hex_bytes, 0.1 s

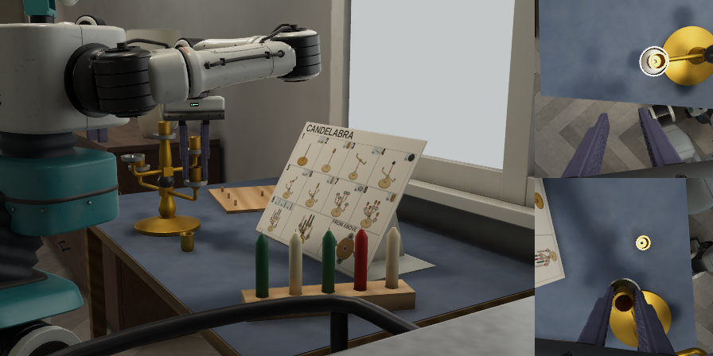R -159 251 1326, 0 100 0, -98 0 -22, 29. L -419 193 1508, 0 100 0, 68 0 -74, 44. Base. Camera 401, 0 19 98, 100 0 0

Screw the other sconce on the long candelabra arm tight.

8008008008018008EEFFF800800800800800800A7A800800800
